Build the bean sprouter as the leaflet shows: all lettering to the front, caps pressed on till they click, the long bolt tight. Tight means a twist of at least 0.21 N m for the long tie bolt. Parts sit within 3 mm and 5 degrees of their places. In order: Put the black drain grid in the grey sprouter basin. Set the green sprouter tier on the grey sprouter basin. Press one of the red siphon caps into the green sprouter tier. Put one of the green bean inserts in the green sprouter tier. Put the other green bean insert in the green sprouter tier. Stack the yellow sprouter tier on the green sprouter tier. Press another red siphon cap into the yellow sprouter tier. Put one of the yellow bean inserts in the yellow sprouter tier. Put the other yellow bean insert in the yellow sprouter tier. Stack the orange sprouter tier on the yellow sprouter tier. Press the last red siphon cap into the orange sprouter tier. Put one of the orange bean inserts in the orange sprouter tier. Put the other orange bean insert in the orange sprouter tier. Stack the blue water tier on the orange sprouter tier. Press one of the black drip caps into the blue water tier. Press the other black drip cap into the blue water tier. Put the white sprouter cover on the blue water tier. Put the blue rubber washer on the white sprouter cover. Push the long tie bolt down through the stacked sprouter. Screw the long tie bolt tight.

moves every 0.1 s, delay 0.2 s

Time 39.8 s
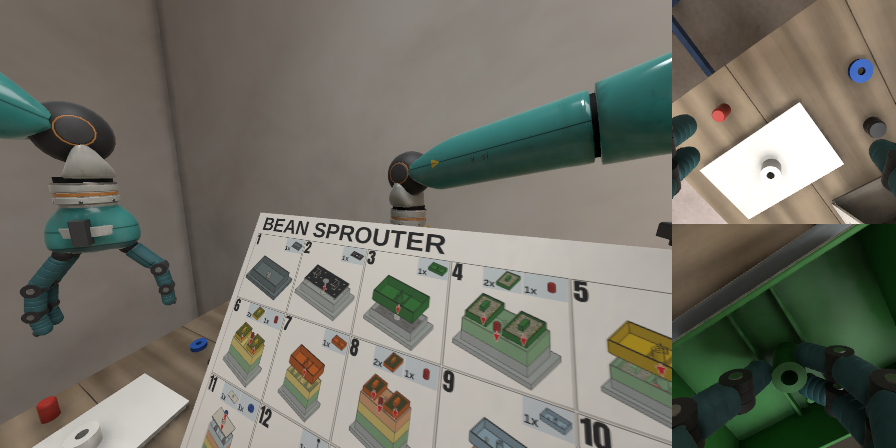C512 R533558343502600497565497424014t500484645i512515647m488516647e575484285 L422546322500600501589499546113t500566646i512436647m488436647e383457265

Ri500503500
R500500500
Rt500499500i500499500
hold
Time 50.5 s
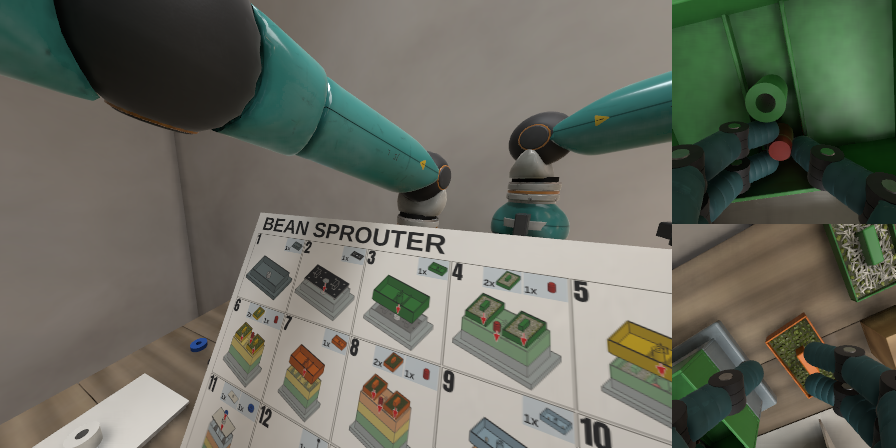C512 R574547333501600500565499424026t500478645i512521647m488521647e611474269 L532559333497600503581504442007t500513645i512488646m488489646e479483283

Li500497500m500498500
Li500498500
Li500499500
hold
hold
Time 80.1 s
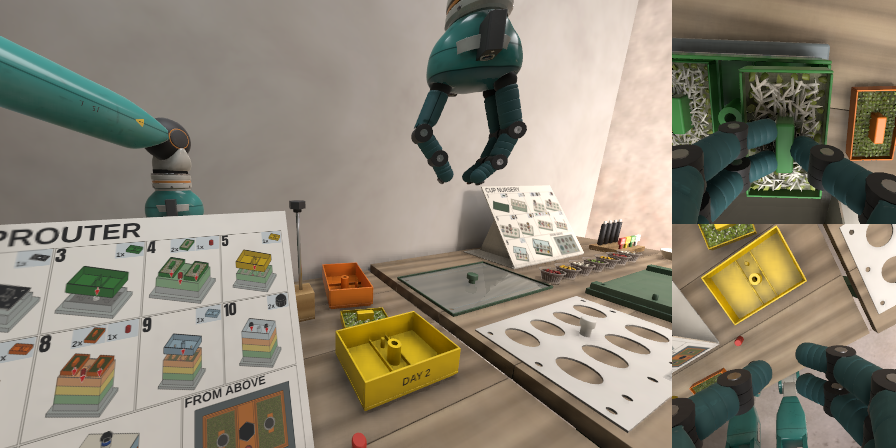C512 R537499317500600500599500487015t500484645i512516646m488515647e599455275 L427543354499600500590501544007t500513645i512488646m488489646e405467283

L500516500
L500521500
L500520500
L500515500
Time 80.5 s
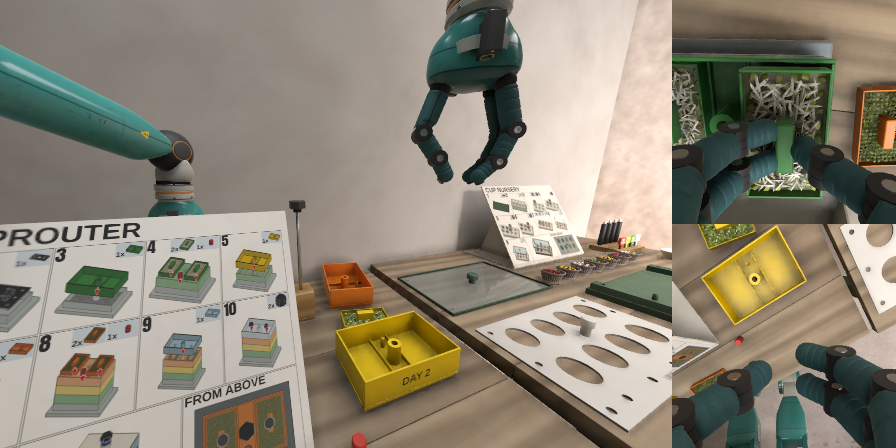C512 R537499317500600500599500487015t500484645i512516646m488515647e598455275 L427549354499600500591501542007t500513645i512488646m488489646e407469284

L500512500
L500510500
L500505500
hold
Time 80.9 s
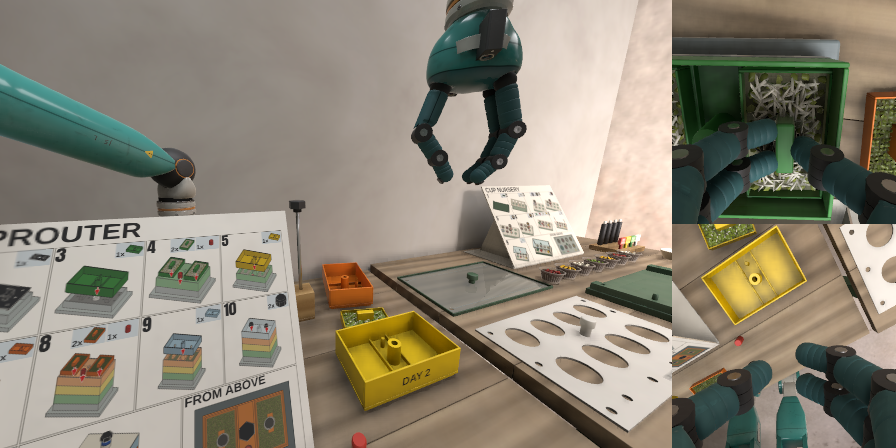C512 R537499317500600500599500487015t500484645i512516646m488515647e598455275 L427555354499600500591501542007t500513645i512488646m488489646e408473285

hold
L500501500t500494498i500505499m500507498
Lt500499500i500501500m500501500
Lt500501500i500499500m500499500
Lt500503500i500497500m500497500
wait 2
Lt500502500i500500499
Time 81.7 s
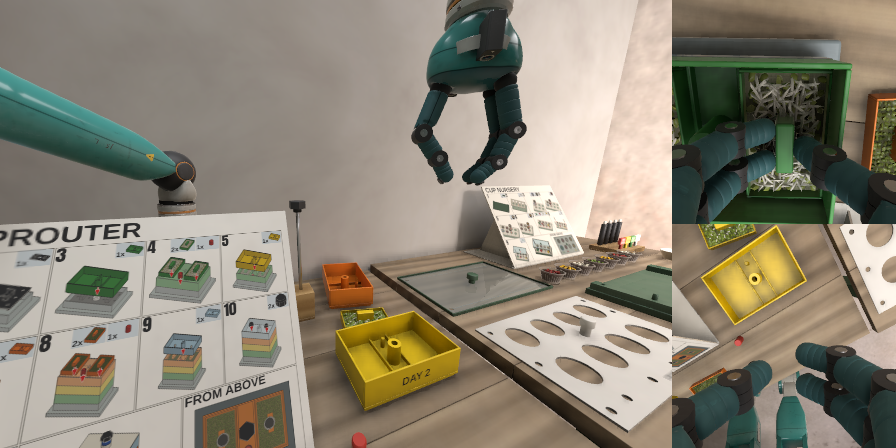C512 R537499317500600500599500487015t500484645i512516646m488515647e598455275 L427556354499600500591501542011t500514645i512486647m488487647e408474285

hold
Lt500502500
hold
L501500500
Lt500502501
hold
R500503496500502500500 L500494500t500503501
R500510489500506500500 L500483500
R500521483500510500500 L501470500t500501501i500500501m500499500
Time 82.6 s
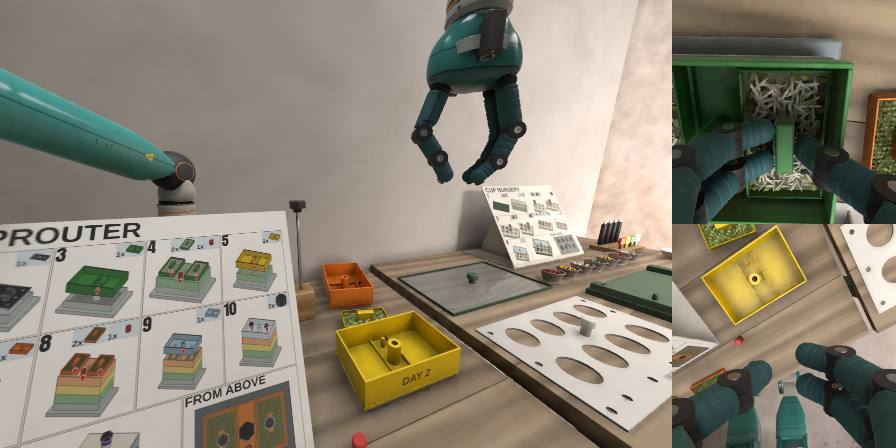C512 R537499317500600500599500487015t500484645i512516646m488515647e599455275 L427556354499600500591501542013t500516645i512486646m488486647e408474285

R500534480500514500500 L504459500t500499500i500499501
R500543481500516500500 L508452498499501500500t500507500i500491501m500490500
R499546482500517500500 L513449497t500510500i500489500m500488500
R499548483500518500500 L519449496i500490500
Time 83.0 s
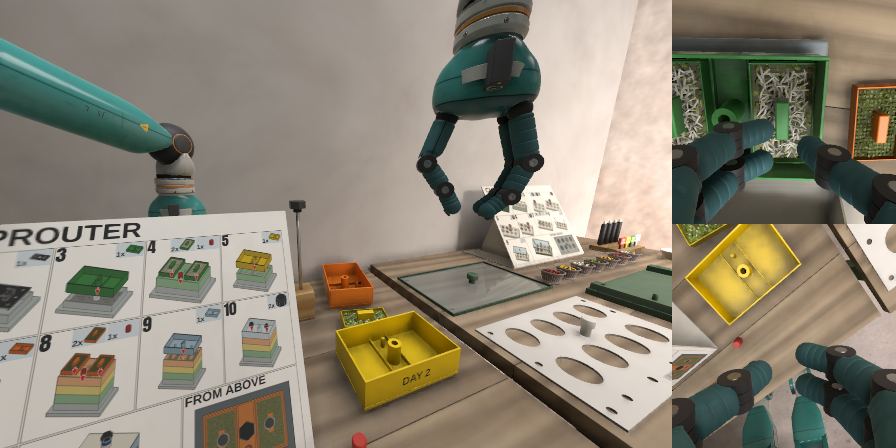C512 R537510309500600500596500470015t500484645i512516646m488515647e602458274 L428542354499600500591501542015t500517646i512485646m488485647e406467284

R499548484500518500500 L525451495500501500500e508472498
R500547485499517500500 L531455493
R500545488500517500500 L538460491
R500539491500514500500 L543467490
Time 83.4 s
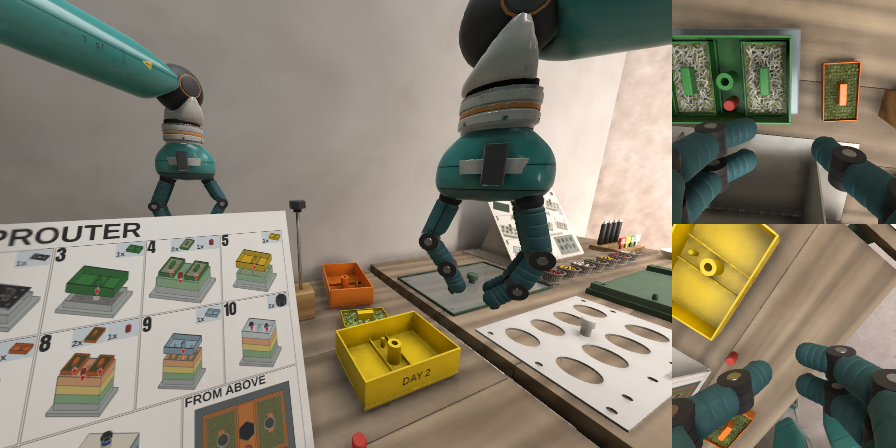C512 R537531302500600500585500447015t500484645i512516646m488515647e606467273 L437520351499600500591501541036t500527646i512474647m488474647e408456283

R500530495500510501500e501513500 L547472490499501500500
R500519497500507500500 L549478489
L552484488500501499500
L553489488
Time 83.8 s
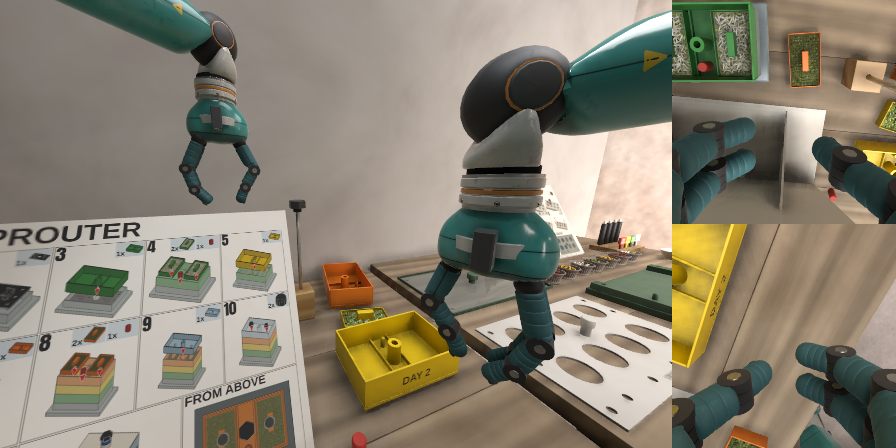C512 R537546299500600499573500432015t500484645i512516646m488515647e607475273 L456506347499600499592501540037t500527646i512474647m488474647e415447284

L554494488e532493505
L554500487500501500500e535495505
L554505488
L553512488
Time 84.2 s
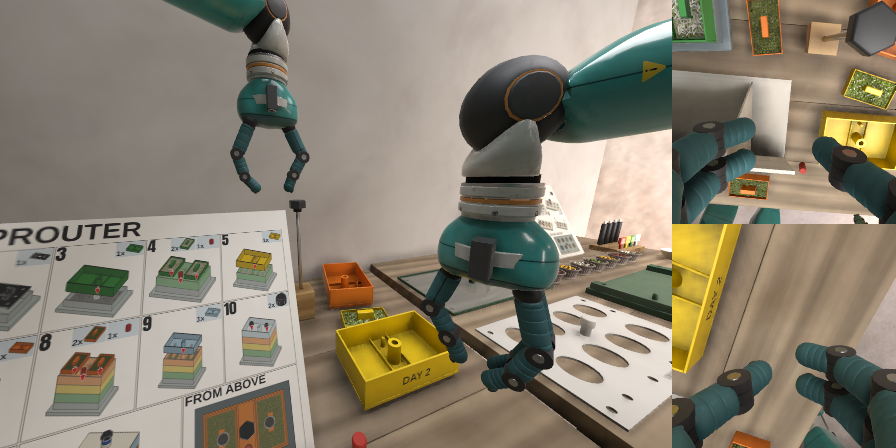C512 R537547298501600500572499431015t500484645i512516646m488515647e606476273 L479502341499600500592501539037t500527646i512473647m488474647e427444286

R500501500 L552518488500501499500
L549523489
L546529489
L541535490
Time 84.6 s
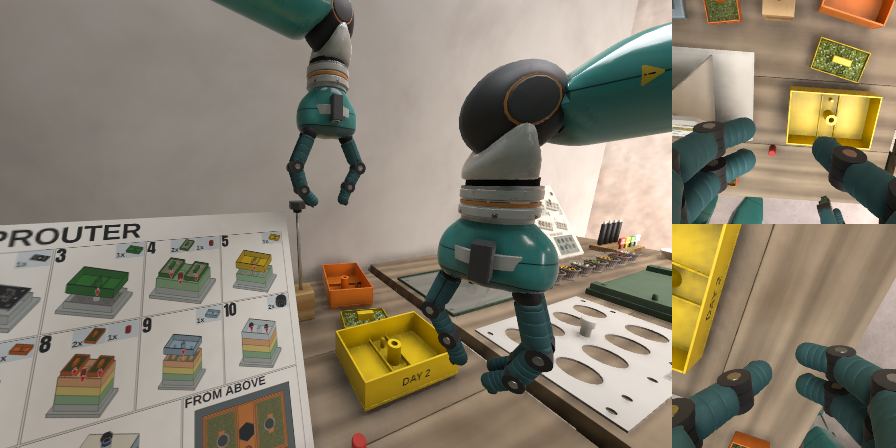C512 R537547298501600499572499431015t500484645i512516646m488515647e606476273 L502508336499600500593501538037t500527646i512473647m488474647e442446288

L536541492500501500500
L530546494
L525549494500501499500
L519551495
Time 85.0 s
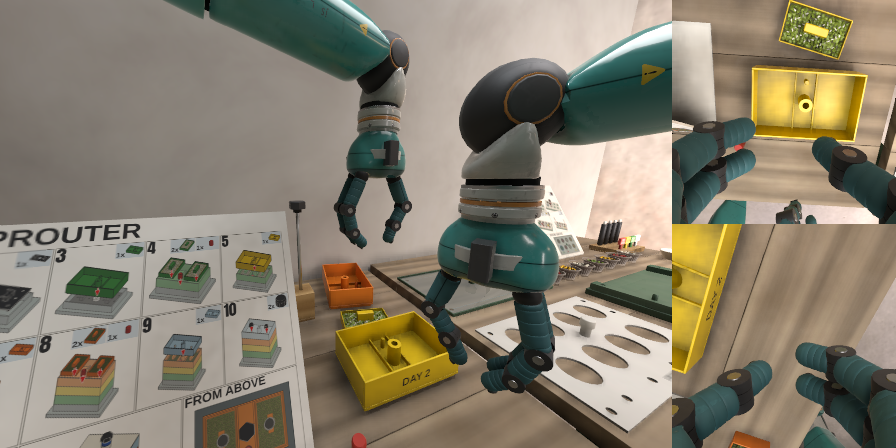C512 R537547299501600500572499431015t500484645i512516646m488515647e606476273 L517522332499600499593501537037t500527646i512473647m488474647e457455289

L513553497
L509549498501501500500
L506540499
L503527500
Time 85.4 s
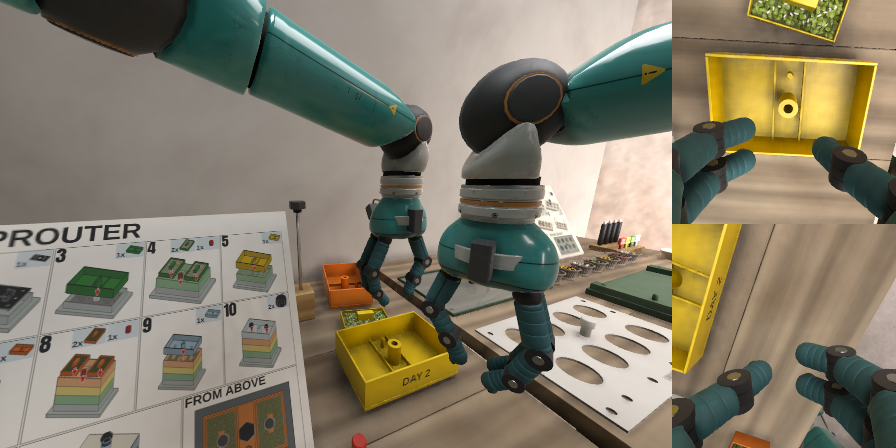C512 R537547299501600500572499431015t500484645i512516646m488515647e606476273 L526547330500600499593501536037t500527646i512473647m488474647e466469289

hold
L500502500
hold
hold
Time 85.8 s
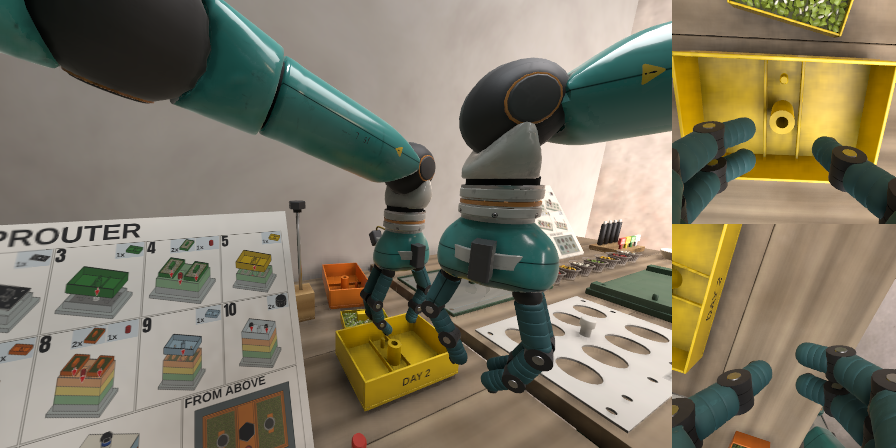C512 R537547299501600500572499431015t500484645i512516646m488515647e606476273 L527556330500600500593500536037t500527646i512473647m488474647e469477288

L499506499500500499500
L499512499
L499515500
L500514501t500495500i500504500m500504500
L500515500t500494500i500505500m500505500
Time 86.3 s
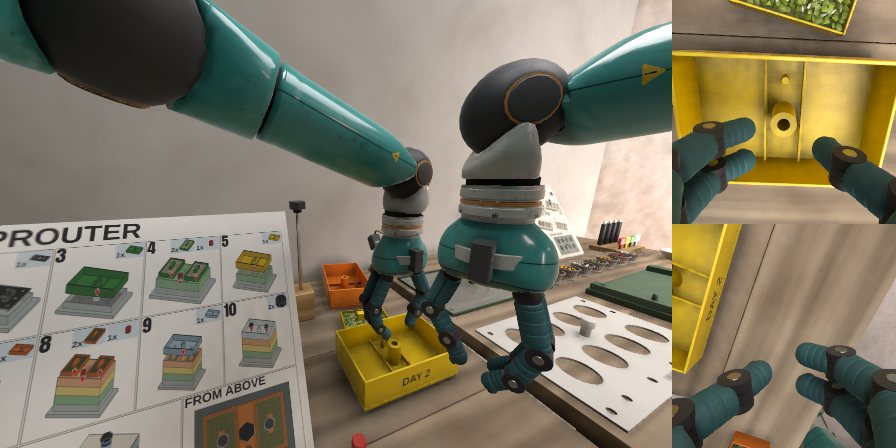C512 R537547299501600500572499431015t500484645i512516646m488515647e606476273 L527559330500600500593500536037t500527646i512473647m488474647e468478288

L499516500t500494500i500505500m500505500
L500514500t500494500i500505500m500505500
L500511500t500494500i500505500m500505500
L500506500t500494500i500505500m500505500
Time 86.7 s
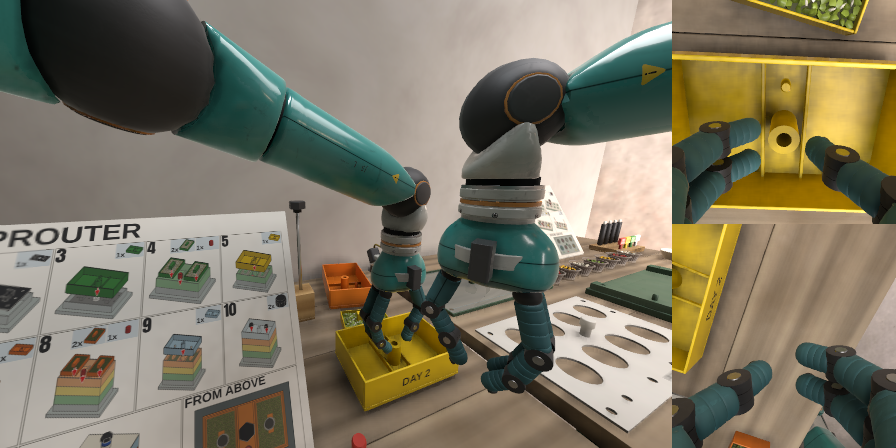C512 R537547299501600500572499431015t500484645i512516646m488515647e606476273 L527565330500600500593500536027t500522646i512478647m488478647e470482287

L500502500t500499500i500505500m500505500
Li500505500m500505500
Li500501500m500505500
Lm500505500
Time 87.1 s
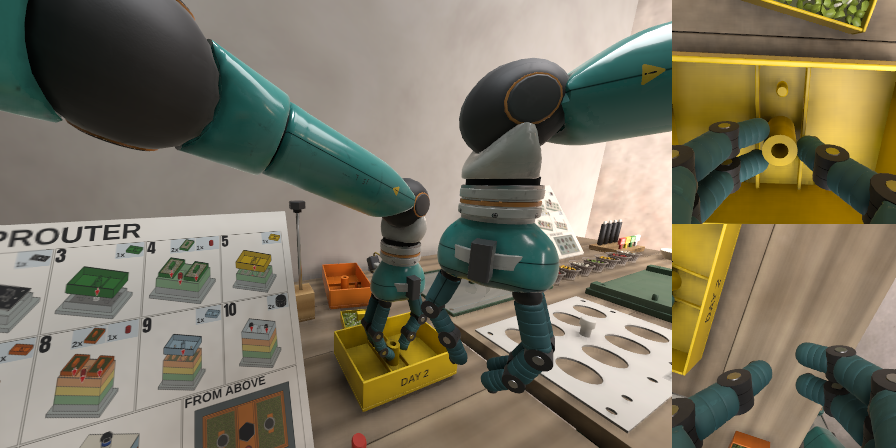C512 R537547299501600500572499431015t500484645i512516646m488515647e606476273 L527568330501600500593499536016t500516646i512483647m488483647e471485287

Lt500494498i500504499m500503499
Lt500486494i500510496m500508496
Lm500508496
Lt500485494i500511496m500510496
Lt500484493i500514495m500511496
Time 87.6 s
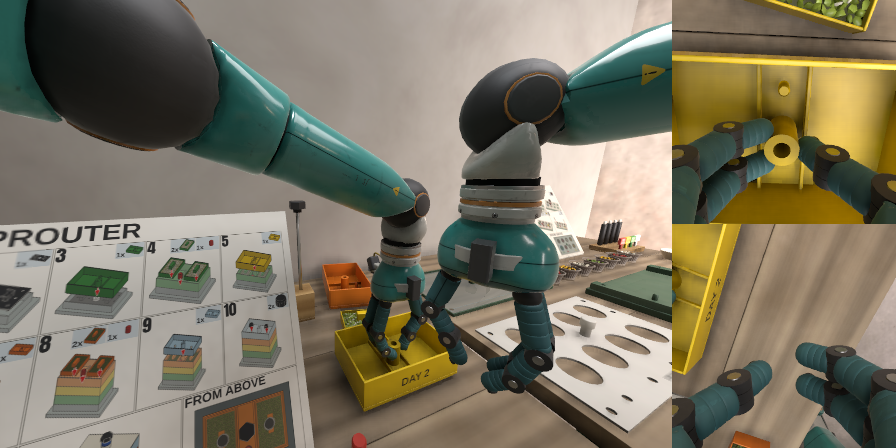C512 R537547298501600500572499431015t500484645i512516646m488515647e606476273 L527568330501600500593499536012t500516645i512485646m488488646e471485287

Lt500483492i500515494m500511495
hold
L500497500m500510496
L499484500
L498468501
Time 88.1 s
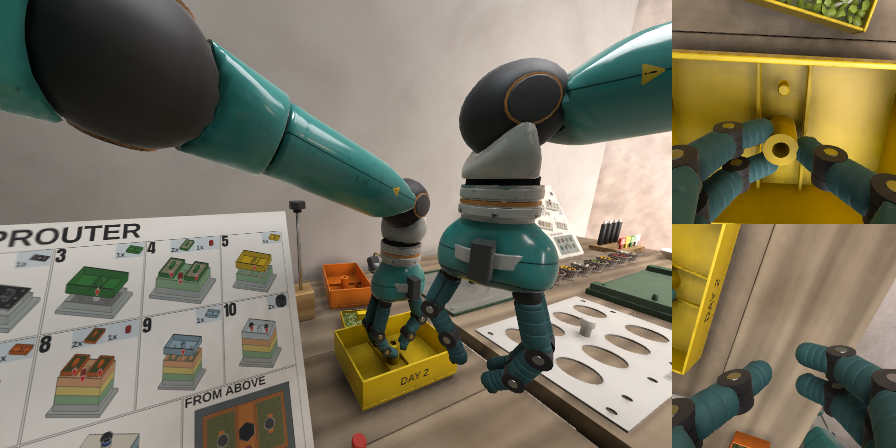C512 R537547299501600500572499431015t500484645i512516646m488515647e606476273 L527568330501600500593499536010t500515645i512485646m488490645e471485286

L497455502500499500500e490466506
L496449502t500483492i500517493m500510496
L495446503t500480491i500519492m500512495
L493444504499499500500t500478489i500521491m500514494
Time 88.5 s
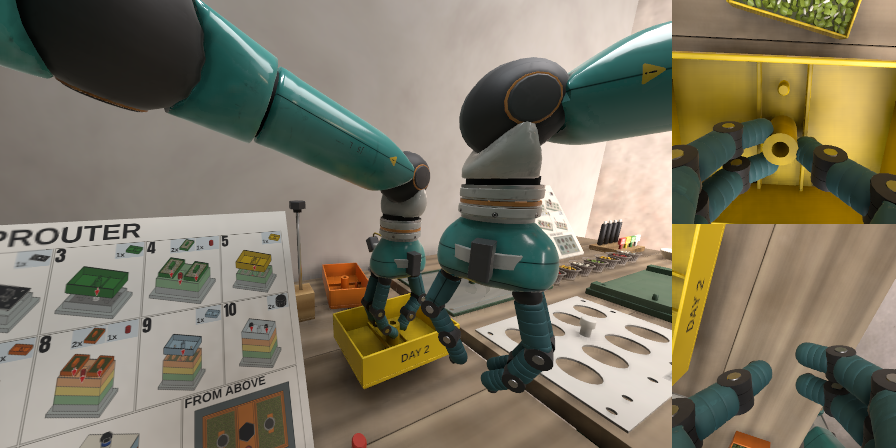C512 R537547299501600500572499431015t500484645i512516646m488515647e606476273 L526556330501600500593499536010t500514645i512485646m488490645e467476288

L491444505t500477488
L489445507i500522490
L486447509500499501500
L482448510
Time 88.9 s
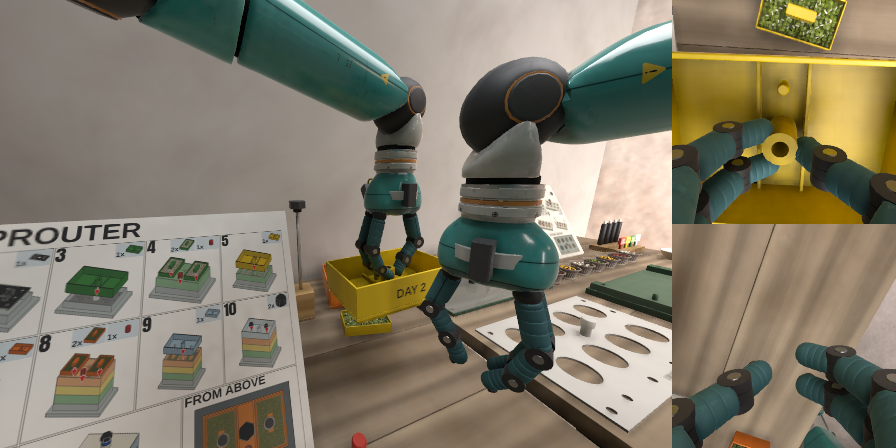C512 R537547299501600500572499431015t500484645i512516646m488515647e606476273 L523533332501600500593500537009t500514644i512485646m488490645e463461289

L478450512
L474452514500499500500
L469456515
L464461516499499500500
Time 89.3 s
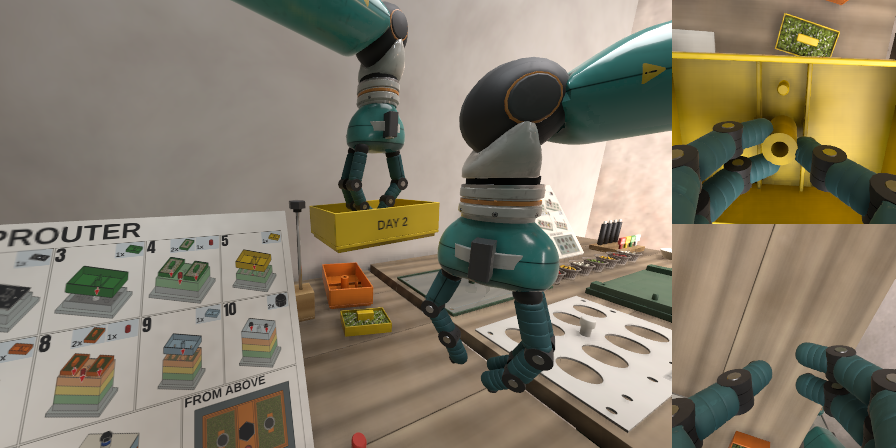C512 R537547299501600500572499431015t500484645i512516646m488515647e606476273 L516510336500600500592500538009t500514644i512485646m488490645e458451288

L458468517499499501500
L454475518
L450484517
L447492515500499500500
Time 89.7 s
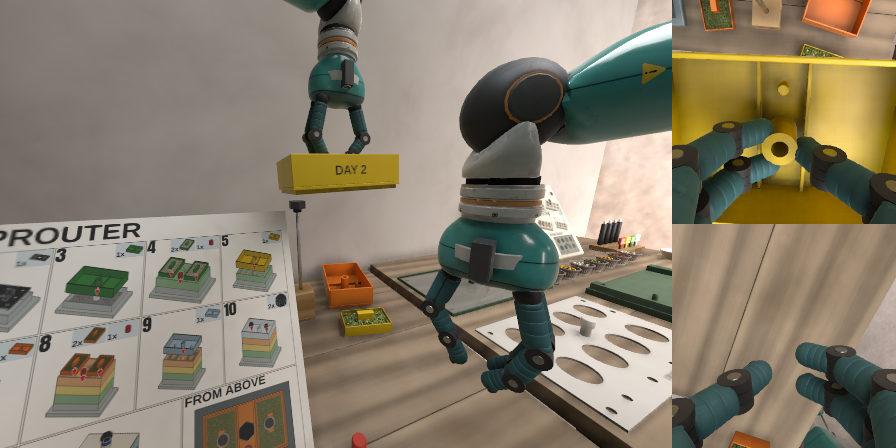C512 R537547299501600500572499431015t500484645i512516646m488515647e606476273 L501493343500600499592500540009t500514644i512485646m488490645e452444287

L445499513
L445505510500499501500
L446512508500499501500e464501497
L447516505500499501500
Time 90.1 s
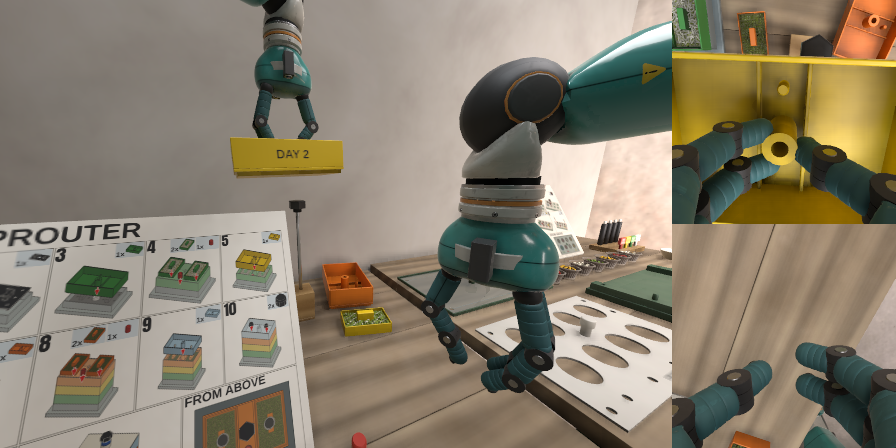C512 R537547299500600500572499431015t500484645i512516646m488515647e606476273 L478489350500600499591500541009t500514644i512485646m488490645e440443287

L448520503
L449524501500499500500
L451528499500499500500
L453530496t500478489i500523489
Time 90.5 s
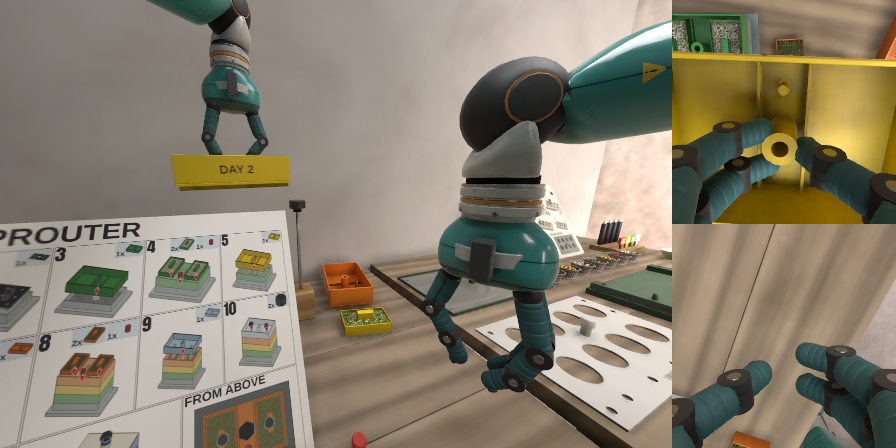C512 R537547299500600500572499431015t500484645i512516646m488515647e606476273 L455495353499600499591501542009t500514644i512485646m488490645e424445285

L456533495500499500500
L459536494
L463541493500499500500
L467544493500499501500
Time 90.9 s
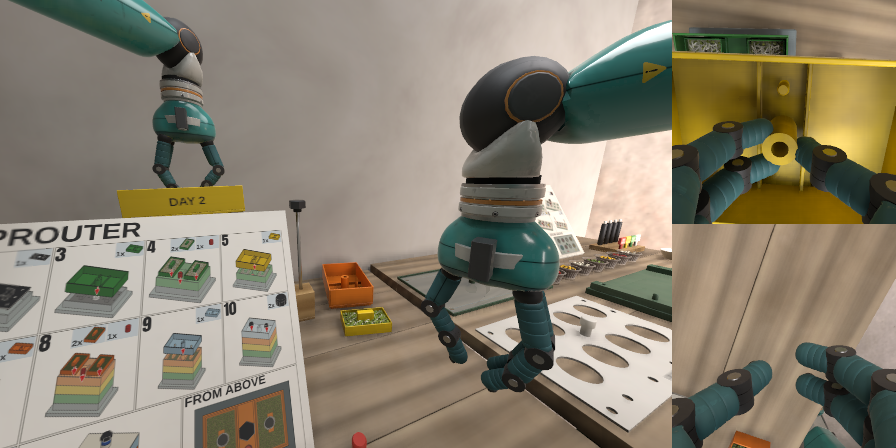C512 R537547299500600500572499431015t500484645i512516646m488515647e606476273 L435509352499600499590501543009t500514644i512485646m488490645e408450282

L473546494
L479546495
L486540497500499500500e495515500
L493531499
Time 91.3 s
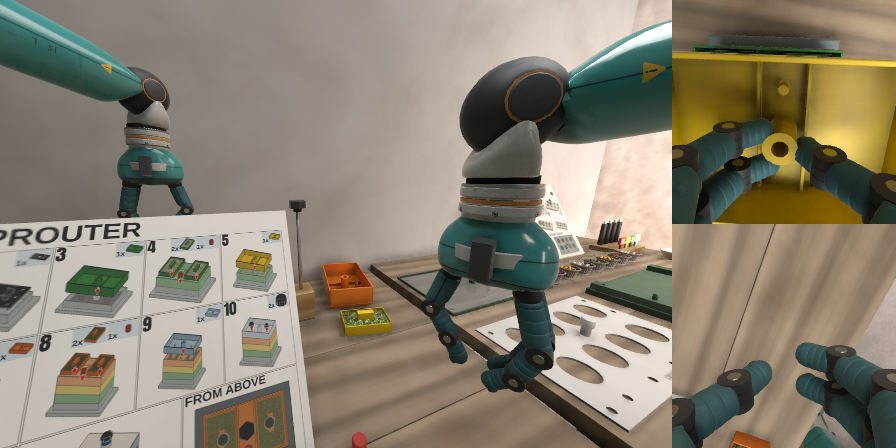C512 R537547299501600500572499431015t500484645i512516646m488515647e606476273 L421528349499600499590502544009t500514644i512485646m488490645e399458278

L498516500
L499505500
hold
hold
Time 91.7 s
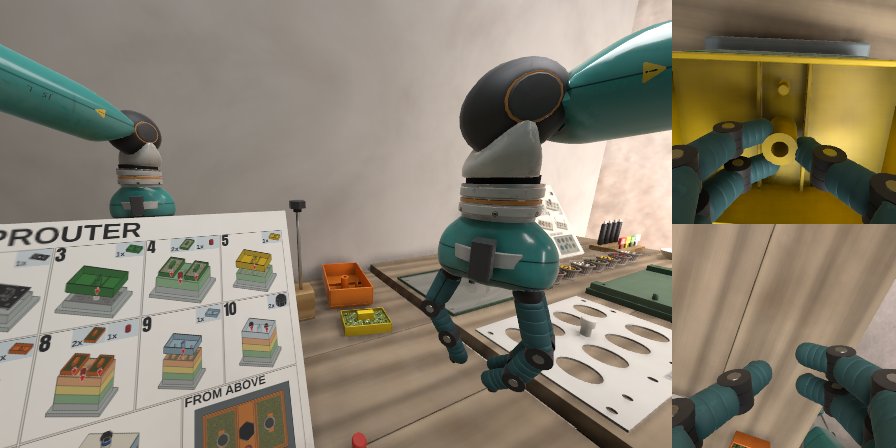C512 R537547299501600500572499431015t500484645i512516646m488515647e606476273 L417541348499600499589502545009t500514644i512485646m488490645e398464278

L501501499500500502500
L501503498501500503500
L501505499
L500507499500500501500
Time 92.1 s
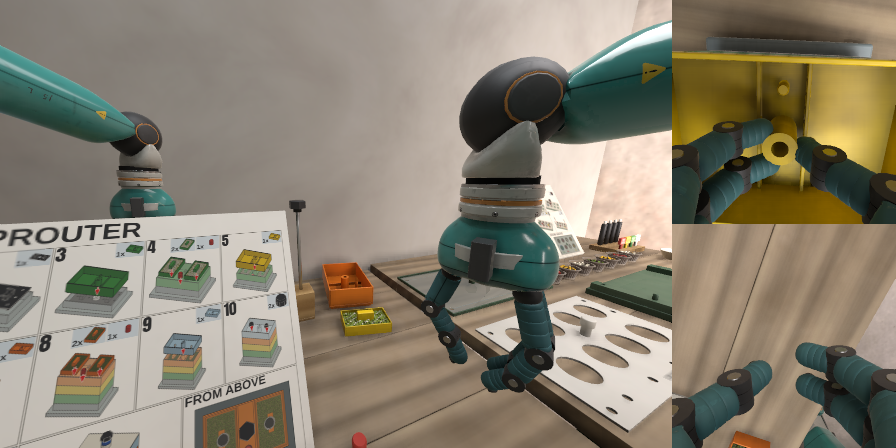C512 R537547299501600500572499431015t500484645i512516646m488515647e606476273 L417542348497600499589503545009t500514644i512485646m488490645e398464279

L500509500500500501500t500479490i500524488m500512495
L500508500
hold
L500501499
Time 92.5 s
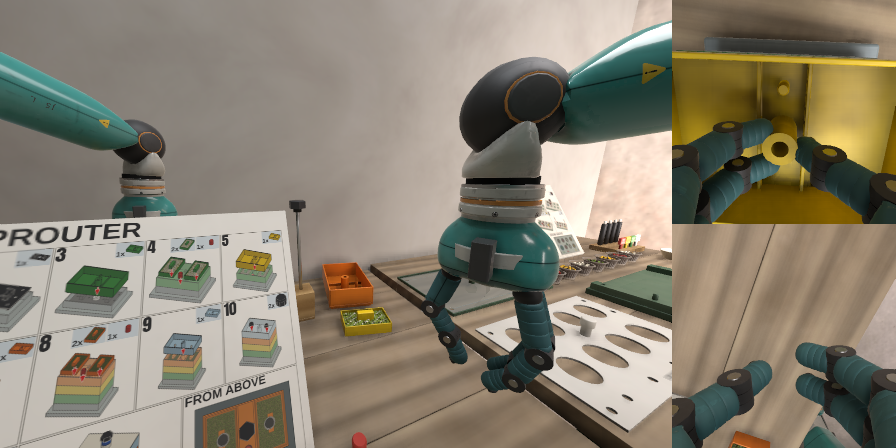C512 R537547299501600500572499431015t500484645i512516646m488515647e606476273 L417545348495600500589504545009t500514644i512485646m488491645e398465279

hold
L500500500
Lt500483493i500518492m500509496
Lt500494498i500506498m500503499
Lt500501500i500499500m500499500
Lt500502500i500498500m500498500
Lt500503500i500497500m500497500
Lt500504500i500497500m500496500
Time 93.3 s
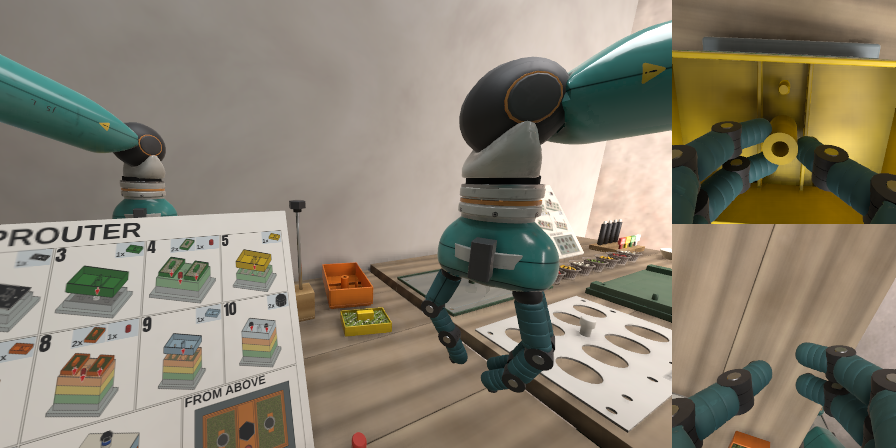C512 R537547299501600500572499431015t500484645i512516646m488515647e606476273 L417546348495600500589504545013t500516645i512483647m488489646e398465279

Lt500505500i500496500m500491501
Li500498500m500491501
Lm500494501
Lm500498500
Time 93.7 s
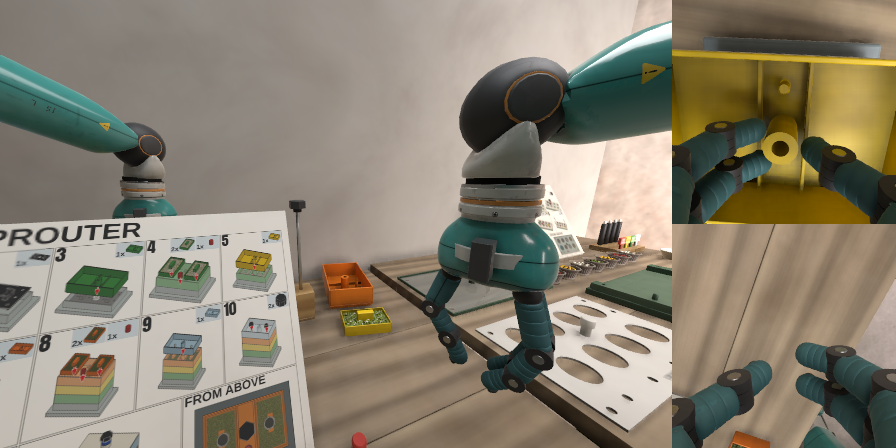C512 R537547299501600500572499431015t500484645i512516646m488515647e606476273 L417546348495600500589504545022t500521645i512480647m488483646e398465279

hold
hold
R488501500500503501500t500492500i500508500m500508499 L500489500
R475504501500506501500 L501476500
R462509501500509500500m500507500 L502464498
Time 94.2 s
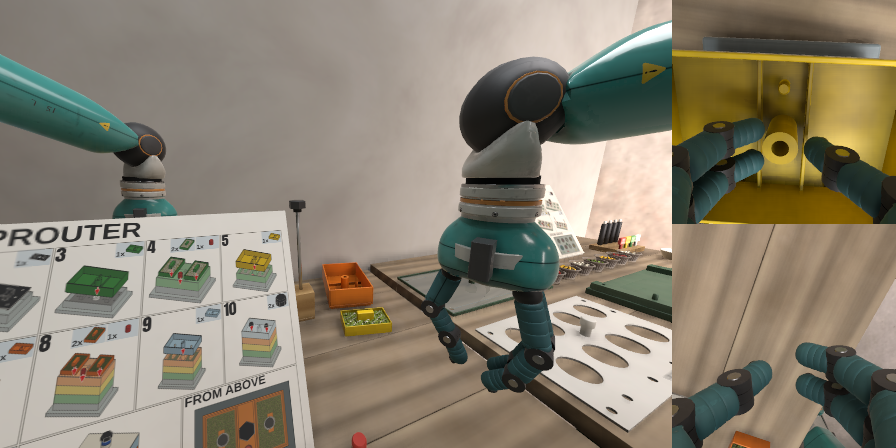C512 R537547299500600500572499430015t500483645i512516646m488515647e606476273 L417545348495600500589504545025t500522645i512479647m488479646e398465279

R454514501500511500500 L505458495
R452518500500511500500 L512453491500500499500
R457521500500511500500 L518452486
R469521500501509500500 L523455480e497474489
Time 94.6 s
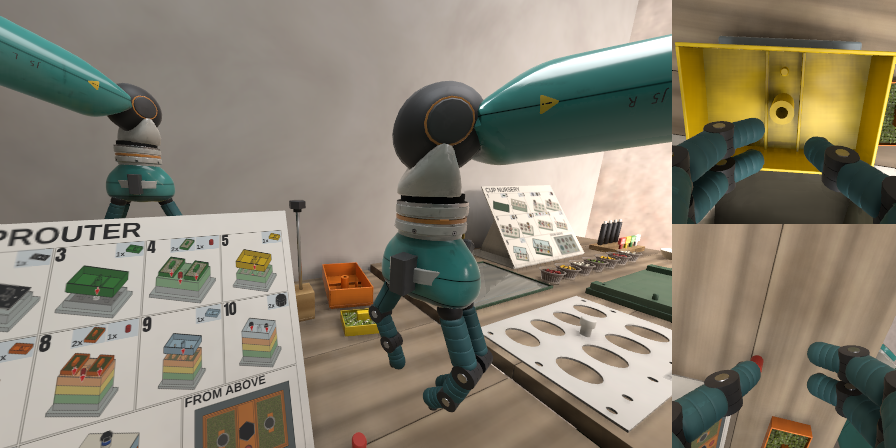C512 R520552299500600499561499421030t500476645i512523646m488523647e594480280 L418529346495600500589504545025t500522645i512479647m488479646e396458277

R481518500501506500500 L528460477499500499500e498476489
R492510500 L533465473e499478490
R498504500500501501500 L536471471
L538475469500500499500
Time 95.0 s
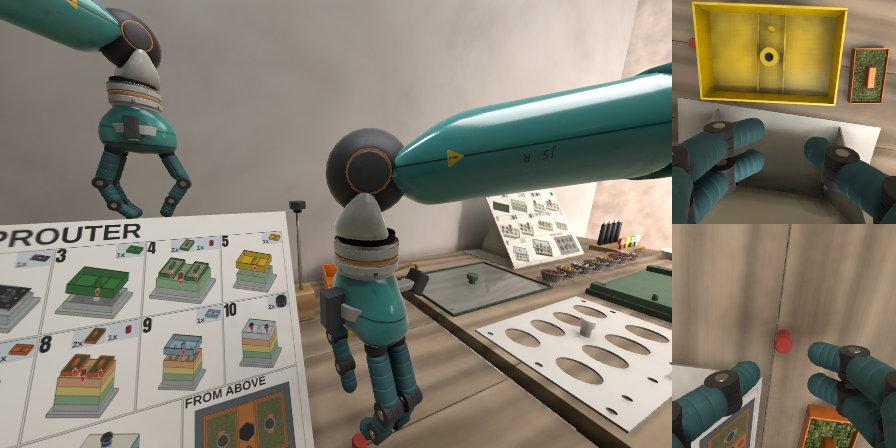C512 R508560299501600500552499415030t500476645i512524646m488523647e580487284 L429511337497600500589503545025t500522645i512479647m488479646e395448272

L540479468
L540486467
L542492466499500499500
L542501466e510490502
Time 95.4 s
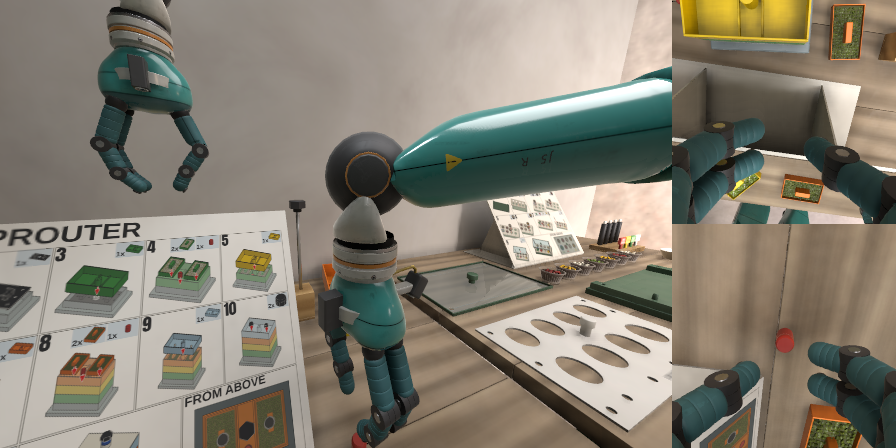C512 R508560299500600500552500414030t500476645i512524646m488523647e580488284 L445501324497600501589502545025t500522645i512479647m488479646e395440269

L541509467499500499500
L538521470499500498500
L532532474
L523541480
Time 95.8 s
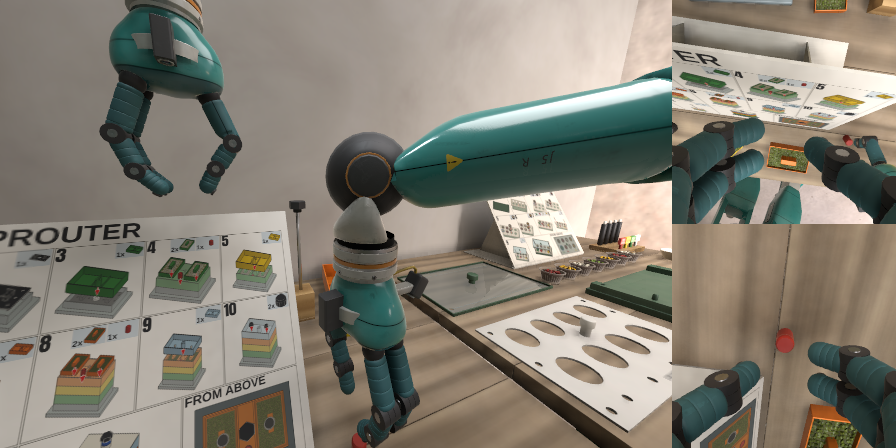C512 R508560299500600500552500414030t500476645i512524646m488523647e580488284 L461501311498600500589502545025t500522645i512479647m488479646e399437270

R500500500 L516544487500500499500e510513513
L509540492e506512510
L505531496
L502517499500501499500
